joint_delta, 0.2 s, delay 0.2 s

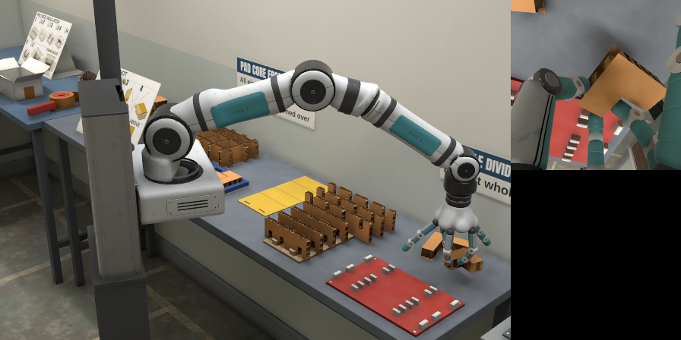R joints 19 64 59 0 57 79, 719 -232 81, 1 0 -100, -16 -99 0, 33, tips 0 -24 146, 108 -35 134, 15 20 146, -15 20 147, -108 -35 133. Torso joints 752. Base. Camera -148 -1513 976, 24 88 -41, 96 -27 0

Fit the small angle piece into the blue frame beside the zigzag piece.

R458365722499417524496t500502499i499500501m499498499r501499500l501500502 B500500500
